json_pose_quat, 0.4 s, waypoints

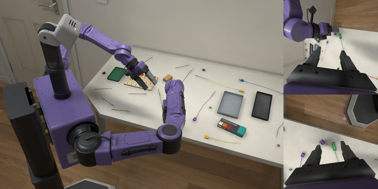R 543 -65 64, -1 0 -100, -93 37 1, 63. L 487 72 219, 44 -56 -71, -44 55 -71, 63. Base. Camera -45 -885 1078, 35 68 -65, 89 -45 0
{"right": {"position": [0.543, -0.065, 0.064], "rotation": [0.002, 0.563, -0.827, -0.002], "gripper": 0.063}, "left": {"position": [0.487, 0.072, 0.219], "rotation": [0.123, -0.304, 0.873, -0.361], "gripper": 0.063}, "base": [0.000, 0.000, 0.000]}

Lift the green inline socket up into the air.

{"right": {"position": [0.543, -0.061, 0.055], "rotation": [-0.001, 0.562, -0.827, -0.003], "gripper": 0.048}, "left": {"rotation": [0.124, -0.303, 0.873, -0.362]}, "base": [-0.001, 0.000, 0.000]}
